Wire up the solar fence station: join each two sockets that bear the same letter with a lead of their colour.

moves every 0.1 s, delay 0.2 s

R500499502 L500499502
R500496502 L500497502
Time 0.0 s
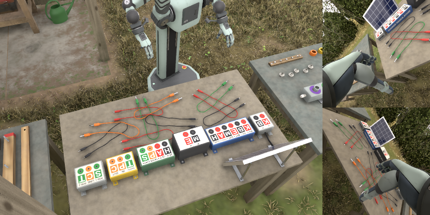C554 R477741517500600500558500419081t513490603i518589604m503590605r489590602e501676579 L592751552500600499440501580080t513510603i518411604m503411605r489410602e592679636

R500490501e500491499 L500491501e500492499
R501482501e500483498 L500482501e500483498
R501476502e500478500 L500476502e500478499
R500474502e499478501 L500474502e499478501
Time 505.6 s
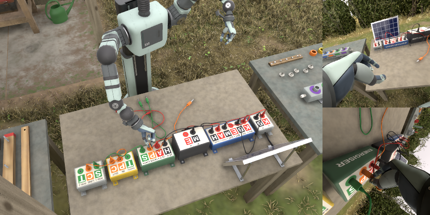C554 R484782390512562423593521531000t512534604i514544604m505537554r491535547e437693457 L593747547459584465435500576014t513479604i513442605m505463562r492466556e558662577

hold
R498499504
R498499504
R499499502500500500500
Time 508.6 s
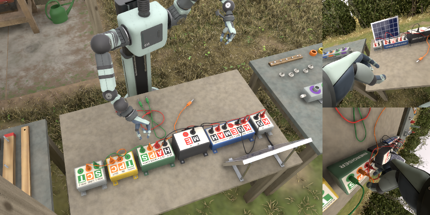C554 R473771398511569429593517531014t513520604i512558605m505536562r491534556e427681464 L593747548459584464435500576014t513479604i513442605m505463562r492466556e558662577

R460522492516501496500
R469532491515500497500
R480533493511500498500
R490529495506501499500
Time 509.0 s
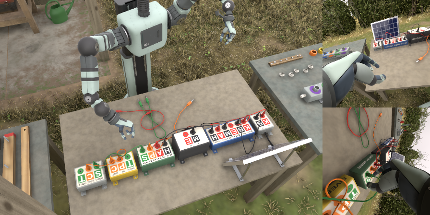C554 R454778397514584447595504532014t513520604i512558605m505536562r491534556e414693459 L592747547459584465435500576014t513479604i513442605m505463562r492466556e558662577

R497524497
R501521498500500500500
R503519498
R502519497
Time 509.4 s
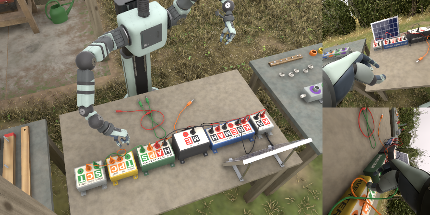C554 R450791394515588455595500531014t513520604i512558605m505536562r491534556e413704455 L592747547459584465435500576014t513479604i513442605m505463562r492466556e558662577

R501519497
R501519497
R501514498
hold
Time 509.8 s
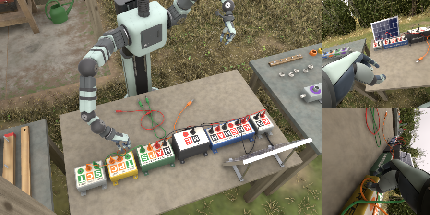C554 R451799393515588455595500532014t513520604i512558605m505536562r491534556e414712453 L592747547459584465435500576014t513479604i513442605m505463562r492466556e558662577

hold
hold
hold
R491500498
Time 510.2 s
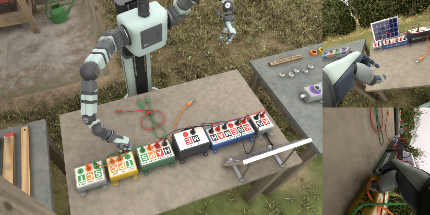C554 R451802392515588454595500532014t513520604i512558605m505536562r491534556e414714452 L592747547459584465435500576014t513479604i513442605m505463562r492466556e558662577

R482500495
R477500495
R477500495
R477500495
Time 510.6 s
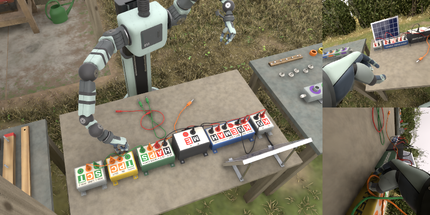C554 R445802390515588454595500532014t513520604i512558605m505536562r491534556e411716453 L592747547459584465435500576014t513479604i513442605m505463562r492466556e558662577

R478499494
R478500494
R480500495
R487499498
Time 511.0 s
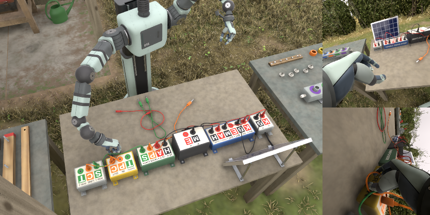C554 R435802387515588455595500532014t513521604i512558605m505536562r491534556e406722454 L592747547459584465435500576014t513479604i513442605m505463562r492466556e558662577

R495499500
hold
hold
hold
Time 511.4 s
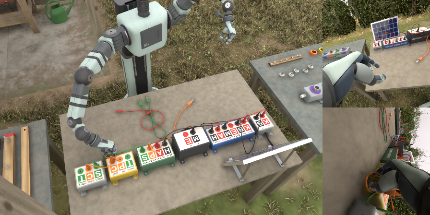C554 R432803386515588454595500532014t513521604i512558605m505536562r491534556e404725455 L592747547459584465435500576014t513479604i513442605m505463562r492466556e558662577

hold
hold
R500498502
hold
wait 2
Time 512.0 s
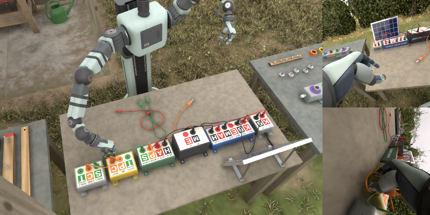C554 R432802386515588454595500531014t513521604i512558605m505536562r491534556e404725455 L592747547459584465435500576014t513479604i513442605m505463562r492466556e558662577

R499489504
R498478507
R498472508
R498472509
R497473509
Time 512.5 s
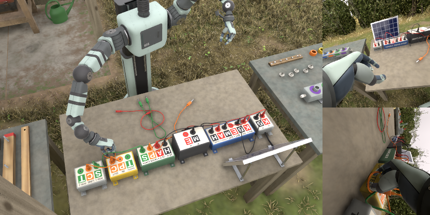C554 R431797388515588454595500531014t513521604i512558605m505536562r491534556e404716455 L592747547459584465435500576014t513479604i513442605m505463562r492466556e558662577

R497475508e495477507
R498484505
hold
hold
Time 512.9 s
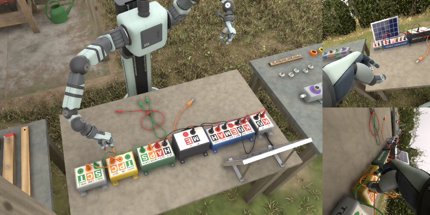C554 R430786391515588454595500531014t513521604i512558605m505536562r491534556e402707458 L592747547459584465435500576014t513479604i513442605m505463562r492466556e558662577

hold
hold
R515497511505504501500
R530496522510508503500
